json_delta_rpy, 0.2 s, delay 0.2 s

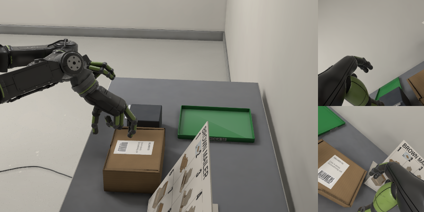R 579 -200 1046, 0 0 -100, 100 1 0, 80, tips 15 -1 124, 23 94 125, 6 94 126, -10 40 66, -22 39 60. L 498 97 1037, 80 1 -60, -60 0 -80, 80, tips 15 1 124, 24 -94 125, 6 -94 125, -10 -40 66, -21 -39 60. Base. Camera 785 -1347 1723, -6 89 -46, 100 7 1

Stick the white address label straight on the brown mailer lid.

{"done": true}
